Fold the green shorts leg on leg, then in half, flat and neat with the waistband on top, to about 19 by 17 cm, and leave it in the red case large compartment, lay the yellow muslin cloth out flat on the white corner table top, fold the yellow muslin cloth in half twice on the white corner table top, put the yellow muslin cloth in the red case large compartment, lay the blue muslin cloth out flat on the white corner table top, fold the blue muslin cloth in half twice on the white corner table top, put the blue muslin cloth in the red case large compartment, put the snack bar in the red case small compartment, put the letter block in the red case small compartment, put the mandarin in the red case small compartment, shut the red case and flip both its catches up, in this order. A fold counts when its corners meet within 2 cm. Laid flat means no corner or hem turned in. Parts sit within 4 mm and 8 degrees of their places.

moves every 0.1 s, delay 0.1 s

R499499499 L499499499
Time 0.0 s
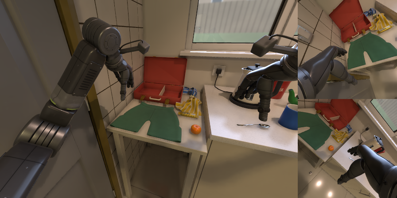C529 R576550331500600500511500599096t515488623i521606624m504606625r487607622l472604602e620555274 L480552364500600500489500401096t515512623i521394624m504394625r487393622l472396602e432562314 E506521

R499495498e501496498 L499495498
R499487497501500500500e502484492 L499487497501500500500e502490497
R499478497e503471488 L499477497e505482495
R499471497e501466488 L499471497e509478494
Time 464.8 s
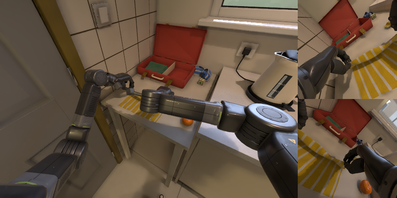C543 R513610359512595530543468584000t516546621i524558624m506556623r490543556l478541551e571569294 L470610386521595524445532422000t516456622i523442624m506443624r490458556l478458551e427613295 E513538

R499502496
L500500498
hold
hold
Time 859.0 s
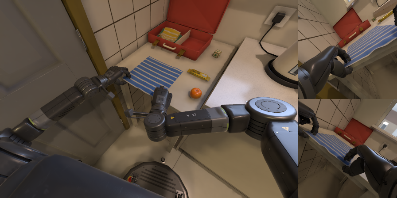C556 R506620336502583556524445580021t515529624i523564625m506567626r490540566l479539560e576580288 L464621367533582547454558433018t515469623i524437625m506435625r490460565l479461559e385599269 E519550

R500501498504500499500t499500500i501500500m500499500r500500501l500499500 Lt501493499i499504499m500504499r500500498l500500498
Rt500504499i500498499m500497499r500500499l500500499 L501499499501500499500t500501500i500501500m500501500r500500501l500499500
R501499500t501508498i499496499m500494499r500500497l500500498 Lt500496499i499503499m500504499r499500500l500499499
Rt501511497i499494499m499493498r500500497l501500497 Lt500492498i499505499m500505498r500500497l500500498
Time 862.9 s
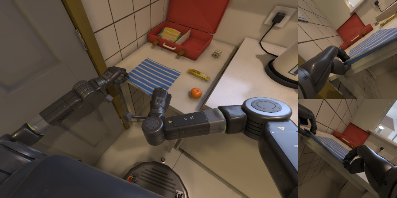C556 R505618335503580560523441577000t515543623i523556625m506556624r490543556l478542551e576580288 L463619366535578551456562435000t516457622i523444625m506444624r490457556l478458551e385600267 E519550

Rt500502500i500496499m500499500r500501499
R501497501t500502499 L502496501499500501500
R502493502499500501500t500503499m500498499 L503493502498500502500
R504490504497500501500i499496499 L505489504497500503500
R506487506496500501500r500499501l500499501 L506487505496500504500
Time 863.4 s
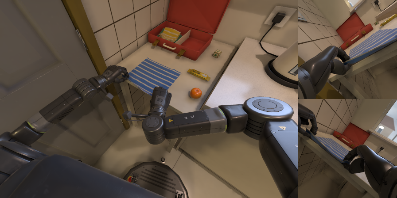C555 R509613334504581559525442578000t515542623i524555625m506555624r490543556l478542551e579575285 L468613365534580548454559434000t516457622i523444625m506444624r490457556l478458551e387595270 E519550

R507486507496500501500 L507485507495500504500
R507485508496500501500e507488502 L507485508495500504500
R507485508495501502500t500505498m500498499l501500500e506487503 L507485509495500504500
R507485509495501502500r500501499l501501499 L508485509495501503500
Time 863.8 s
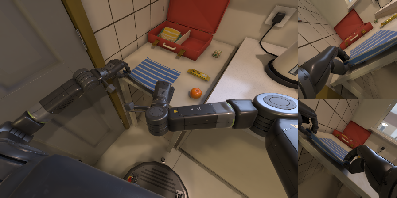C556 R508611339501584554525448582000t515542623i523555625m506555624r490542557l478541552e580574289 L466611370529585543452552429000t516457622i523444625m506444624r490457556l478458551e385595278 E519550

R508486509495501502500 L509485509495501503500
R509486510495501501500t501506498i499496498 L508485509495500503500
R509486510494502501500m500497499 L509486510495500503500
R509487510494502502500 L509487510495500502500
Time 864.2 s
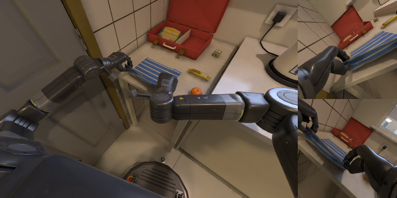C556 R511606343501588547527455585000t515542623i523555625m506555624r490543556l478542551e582570288 L469606374526590536449545426000t516457622i524444625m506444624r490457556l478458551e389592287 E519550

R509488510495501502500t501506498 L509488511495500502500
R510489511495501502500t501507498i499495499 L510488511495500503500
R510489511494501502500 L510489511495501504500
R510489512494502502500e504489500 L510489512495501503500
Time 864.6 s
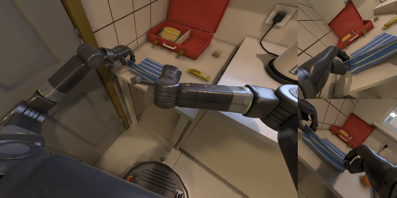C556 R514602348499592539530463588000t515542623i523555626m507555624r490543556l478542551e585567288 L473602378522593529448537423000t516457622i524444625m506444624r490457556l478458551e395591296 E519550

R511489512494502502500t501508497i499494497m499496498 L510489512495500503500
R511490513494501502500t501509497 L511489512495500503500
R511492513494501502500i499494498 L512491512495500503500
R511493513494501502500m500496498 L512493513495500503500
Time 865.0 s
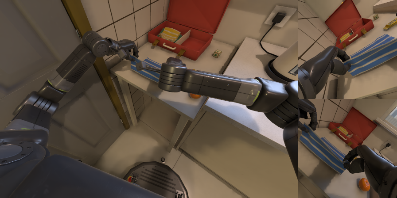C556 R518599353498595531532471590000t515542623i524555625m506555624r490543556l478542551e586564288 L477599384519596522446529421000t516457622i524444625m506444624r490457556l478458551e402590304 E519550

R510496512495501502500t501509497i499493498 L511496512495500503500
R510498512495502502500t501510496 L510498512495500503500
R510501512495502501500m500495498 L510501512496500503500
R511504512496501501500t501511496i498493497 L510503513496500503500
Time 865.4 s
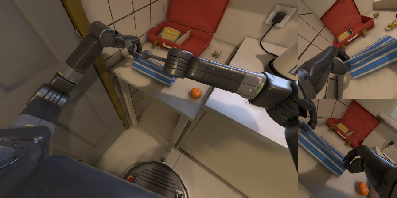C556 R522598358496597524535479591000t515543623i524554625m506555624r490543556l478542551e586563288 L481599389515598515445521419000t516457622i524444625m506444624r490457556l478458551e410588311 E519550

R511506512496501502500 L511506513496500503500
R511507512496502502500e499499501 L511506512496500502500
R510507511496502502500t501511496 L510507511496500502500
R510508511496501501500t501512495i498492497 L509507511497500502500
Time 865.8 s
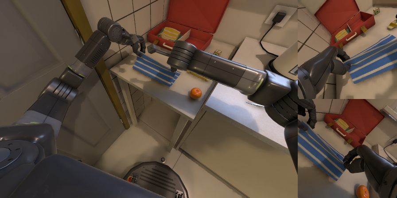C556 R526602364494598517538486592000t515543623i524554625m507555624r490543556l478542551e586563288 L485602395512599508444513418000t516456622i524444625m506444624r490457556l478458551e418586315 E519550

R509508510496501501500m499494497 L509508511497500502500
R509509510497501501500 L509509510
R509510510498502501500t502513495i498491497 L508509510498500501500
R509511509498502501500 L508510509498500501500
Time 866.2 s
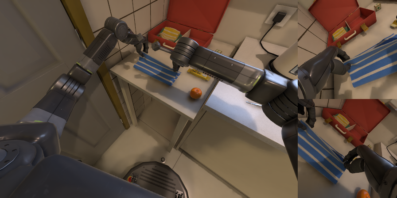C556 R529606369493599512540491591000t515543623i524554625m506554624r490543556l478542551e585564288 L488606399510599504444509418000t516456622i524444625m506444624r490457556l478458551e424585318 E519550

R508510508498502501500 L508510508497500501500
R507510507498501501500m500494497 L507510507498500501500
R505508505 L505508505499500501500
R503506503499501500500 L503505504499500501500
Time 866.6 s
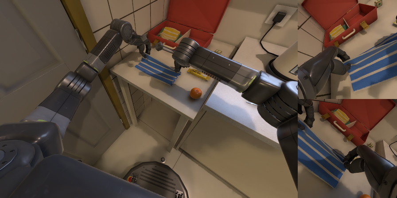C556 R531610371492599510541494591000t515543623i523554626m506554624r490543556l478542551e583566288 L490610402509600501443506418000t516456622i524444625m506444624r490457556l478458551e429585320 E519550

R502502501 L502501501
hold
L501499499
hold
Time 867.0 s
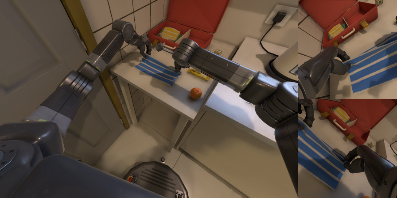C556 R532611372493599509541494591000t515543623i523554626m506554624r490543556l478542551e582567289 L490611402508600500443505418000t516456622i524444625m506444624r490457556l478458551e430584320 E519550

hold
hold
R503501503 L502500500
R506503506 L503503501
R505506505499499501500 L503506501
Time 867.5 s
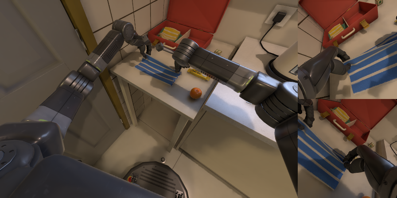C556 R532612373493599509542494591000t515543623i523554626m506554624r490543556l478542551e582567289 L491612403508600500443505418000t516456622i524444625m506444624r490457556l478458551e431584320 E519550

R503508502 L502507500
R501508500500500500500 L501507499500500499500
R500506499 L501505499
R500503499t501507497i499496498m500498499r500499502l500499501 L500503499t501497499i499504499m500502499r500501502l501500501
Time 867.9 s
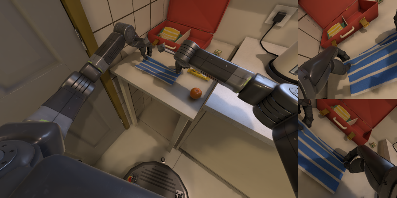C556 R533615374492599509541495591000t515543623i523554626m506554624r490543556l478542551e581569289 L491615403509600500444505418000t516456622i524444625m506444624r490457556l478458551e432586320 E519550

Rt500495500i500504499m500505500r500498506l500499502 L501501499t500507501i500497499m500496500r500501503l501503503
Rt500487501i500509500m500509501r500498505l501498507 Lt499513502i500493500m500492501r500502508l501502507
R501499500t500486501i500510500m500510501r500499507l500498504 L502499499t499514502i500492500m500492501r500502507
R501499501501500500500t500491501m500506501r500499505l500499502 L502498500501500500500t500508502i500495501l500500504
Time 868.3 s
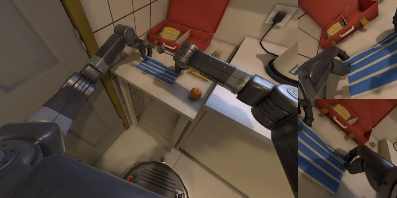C556 R533616375492599509541495591015t515532624i523562625m506563625r490541563l479540556e581569289 L492616404509600500444505418015t515468623i523438625m506437625r490459563l479461557e432586320 E519550

R501498501502500499500i500502500m500502500r500499503l500500502 L502498501502500499500t500503501r500500502
R502498501503500499500r500500501 L502498501503500499500r500500502l500500501
R503498502 L503498502502500499500r500500501
R503498503502500499500l500500501 L503498502502500499500
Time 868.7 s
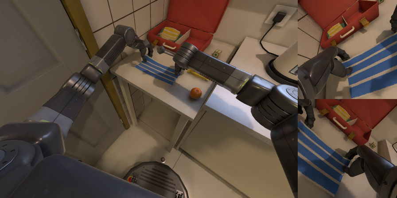C556 R534616376493599511541492591020t515529624i523564625m506565625r490540566l478540558e581569289 L492616405510599503444508418020t515471624i523436625m506436625r490460566l478461559e432586320 E519550

R503498503503500499500e499497501 L504498503502500498500
R503498503504500498500 L504498503503500498500
R504498503504500498500l501500501 L504497503504499497500
R505499503504500498500 L504498503504499497500
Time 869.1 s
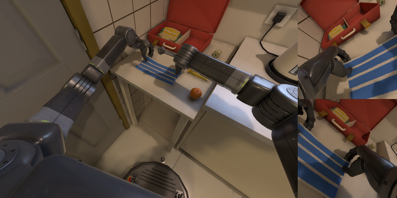C556 R535615378496599516541487590020t515529624i523564625m506565625r490540566l478539559e581568289 L494615407513599507444513418020t515471624i523436625m506436625r490460566l478461559e433587320 E519550

R505498504505500498500 L504498505505500497500
R505498505505500498500 L505498505505500497500
R506498505505500498500 L505498505504500498500
R506498505 L505497505503500498500
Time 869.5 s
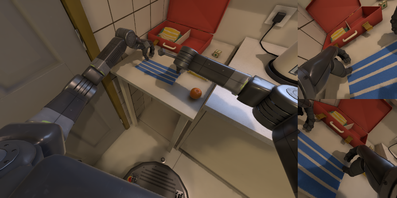C556 R537615380498598521540481590020t515529624i523564625m506565625r490540566l479539560e582569288 L495615409517598512445519419020t515471624i523436625m506436625r490460566l478461559e433588319 E519550

R506496505503500499500 L505496505503500498500
R504494504503500499500 L505494503
R504491503503500499500 L504490502502500499500
R503485501502500499500 L503485501503500499500
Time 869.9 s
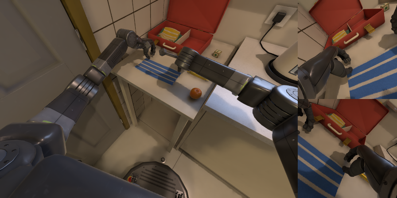C556 R539614383500597525540477589020t515529624i523564625m506565625r490540566l479539560e582569288 L497614411519597515445523419020t515471624i523436625m506436625r490460566l478461559e435588320 E519550

R502480499502500499500 L501480500503500498500
R499474497502500499500 L499474498502500498500
R498471495502500499500e503485502 L498470495502500498500
R497473495 L497473494
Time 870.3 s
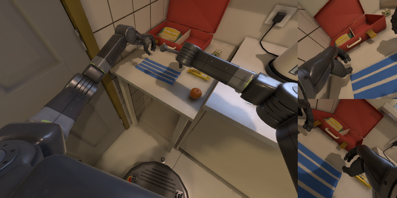C556 R539606383501596528540474588020t515529624i523564625m506565625r490540566l479539560e584564289 L497606412521596518446527420020t515471624i523436625m506436625r490460566l478461559e433586320 E519550

R497479494 L497478494
R498488496 L498487496
hold
hold
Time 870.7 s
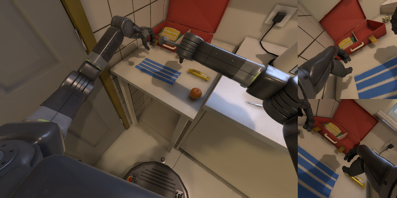C556 R538599381501596529540473588020t515529624i523564625m506565625r490540566l479539560e584561289 L496599410522596519446528421020t515471624i523436625m506436625r490460566l478461559e432584321 E519550

R501498499501500500500
hold
hold
R502497495 L501499497500502501500t500505500i500494500m500494500
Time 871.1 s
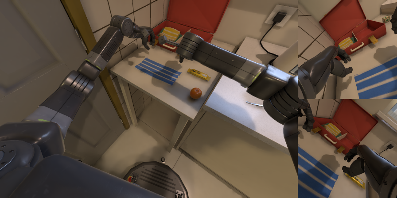C556 R538599381501596529540473588020t515529624i523564625m506565625r490540566l479539560e584561289 L496599410522596519446528421020t515471624i523436625m506436625r490460566l478461559e431584320 E519550

R504493492500499500500 L502499496499505502500t500511500i500489500m500489500
R505489488501498499500 L503499494499507502500t500516500i500485500m500485500
R507487485501498499500 L504499492499509502500t500517500i500483500m500484500
R507486482501498499500 L504500490498511502500t500518500i500483500m500483500
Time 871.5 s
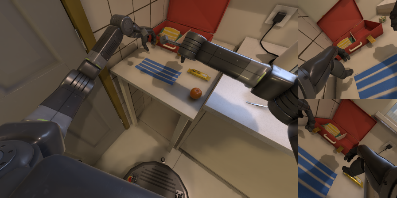C556 R539596378502595530538472588020t515529624i523564625m506565625r490540566l479539560e589560287 L497599409521596516440526424047t515484625i523422626m506422625r490460566l478461559e432583321 E519550

R508485481501498499500 L504499490498512503500t500516500i500484500m500484500
R508486481502497499500 L505500490498512503500
R508486481502497499500e517492491 L505501489498512503500
R507487481501497499500 L505501489498512503500t500502500
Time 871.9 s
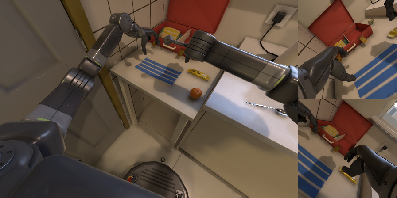C556 R542591371502595532535469589020t515529624i523564625m506565625r490540566l479539560e596558283 L498600405519598510428521434083t515502625i524404626m506404625r490460566l478461559e433581322 E519550

R507488481501498499500 L505500489498512503500
R507490481501498499500 L505501488499512503500
R507491481501498498500 L505502487499512503500
R506491481501498498500 L505503486500512503500
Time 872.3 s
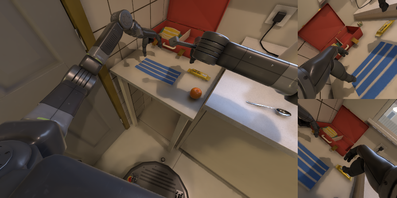C556 R545586363503594534531466589020t515529624i523564625m506565625r490540566l479539560e602556279 L500601400516599505415516449085t515504625i524403626m506403625r490460566l478461559e435580323 E519550

R506491481501498498500 L506502485500512503500
R506492481 L506503484500512504500
R506492481501498499500 L507503485500512504500
R506493481501498498500 L506504484500512503500
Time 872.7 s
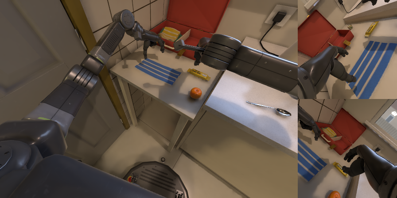C556 R547583357504593536528465589020t515529624i523564625m506565625r490540566l479539560e607555276 L502602395512599503408512462085t515504625i524403626m506403625r490460566l478461559e437580323 E519550

R506493481501498498500e511494490 L506504484500512503500
R505493481501499498500 L505505485500512503500
R505493481501499498500 L506505486500512503500
R505494481501498498500 L505506487500512504500
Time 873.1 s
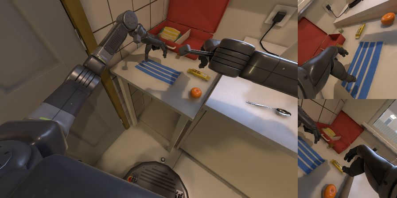C556 R550581350506593537525462589020t515529624i523564625m506565625r490540566l479539560e611554272 L504605389508600501403508478085t515504625i524403626m506403625r490460566l478461559e438580324 E519550

R505494481501498499500 L505506488500512503500
R505493480501498499500 L503507490500512503500
R504493480501499499500 L503508491500513502500
R504493480501499498500 L503509491500513502500
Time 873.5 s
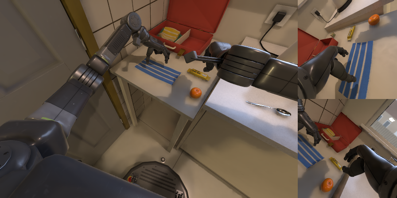C556 R552578342506592539522460589020t515529624i523564625m506565625r490540566l479539560e616553267 L506608385504600500400504495085t515504625i524403626m506403625r490460566l478461559e441579324 E519550

R503494481501498498500 L502511492500512502500
R503494482501498498500e508495490 L501512493501511502500
R503495483e507494491 L502511494501510502500
R502496485501499499500 L502509495500509502500
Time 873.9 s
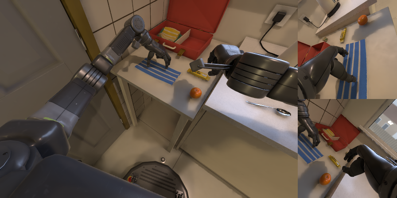C556 R554576335508591541519458589020t515529624i523564625m506565625r490540566l479539560e619551263 L507613383501600500401501512085t515504625i524403626m506403625r490460566l478461559e444579324 E519550

R501497489 L501506497500506501500
R501497494 L500503498500504501500
hold
L499498499500500500500
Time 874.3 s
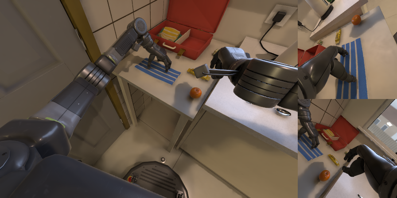C556 R554575332508591542518457589020t515529624i523564625m506565625r490540566l479539560e620551262 L507615382499600500402499520085t515504625i524403626m506403625r490460566l478461559e447579325 E519550

L499498499
R499499499
hold
hold
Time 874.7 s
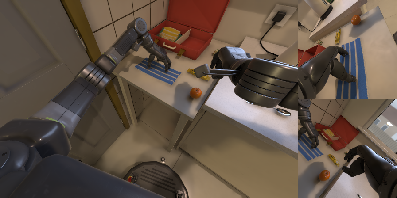C556 R554575332508591542518458589020t515529624i523564625m506565625r490540566l479539560e620551262 L507615382500600500402500520085t515504625i524403626m506403625r490460566l478461559e446579325 E519550

hold
hold
L499499499
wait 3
L500501499
L500503499500500499500
L500503499500500498500
hold
hold
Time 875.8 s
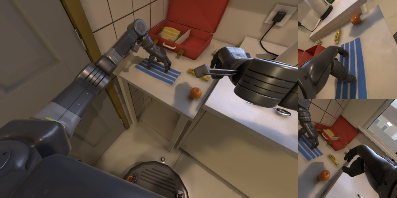C556 R554575332508591542518458589020t515529624i523564625m506565625r490540566l479539560e620551262 L507617382501600500402501520085t515504625i524403626m506403625r490460566l478461559e446580324 E519550

hold
L500500499
L500501499
L500500499500499500500
L499500499500497500500
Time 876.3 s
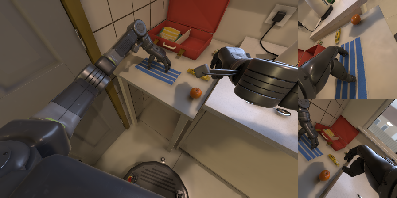C556 R554575332508591542518458589020t515529624i523564625m506565625r490540566l479539560e620551262 L507617382501600500402501520085t515504625i524403626m506403625r490460566l478461559e446580324 E519550

L499500499500494500500
L499500498500492500500
L499500498500491500500
L499500499500490500500t501499500
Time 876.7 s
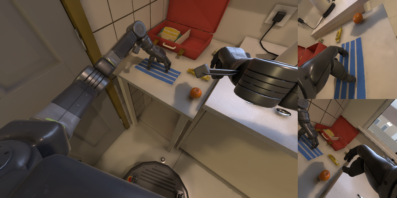C556 R554575332508591542518458589020t515529624i523564625m506565625r490540566l479539560e620551262 L507617382501600500401501511085t514504625i524403626m506403625r490460566l478461559e443582323 E519550

L499500499500489500500t502499500
L499500498500488500500
L499500498500488500500
L499500499500489500500
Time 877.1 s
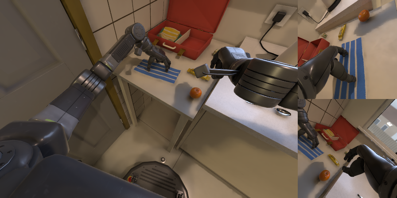C556 R554575332508591542518458589020t515529624i523564625m506565625r490540566l479539560e620551262 L507617382501600500400501496084t515503625i524403626m506403625r490460566l478461559e439586322 E519550

L499500499500489500500
L499501499500489500500
L499501499500489500500
L499500498500489500500m500501501
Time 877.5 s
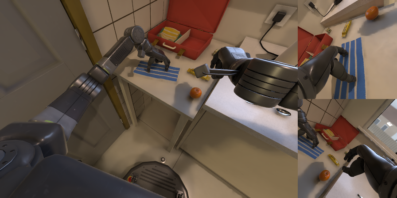C556 R554575332508591542518458589020t515529624i523564625m506565625r490540566l479539560e620551262 L507617382501600500402501481085t515503624i524403626m506403625r490460566l478461559e436588320 E519550

L499500498500488500500
L499501498500488500500t502501500
L499501499500489500500t501501499
L499501499500489500500
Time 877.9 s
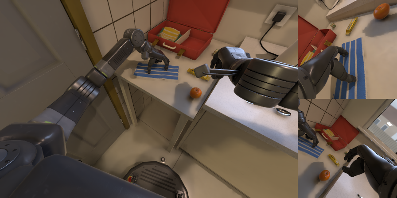C556 R554575332508591542518458589020t515529624i523564625m506565625r490540566l479539560e620551262 L507617381502600501406502466085t515503624i524403626m507403626r490460566l478461559e434590319 E519550

L499501499500489501500m499501500
L499501498500488501500
L498501498500488501500t500500501
L498501499500489500500t499499501
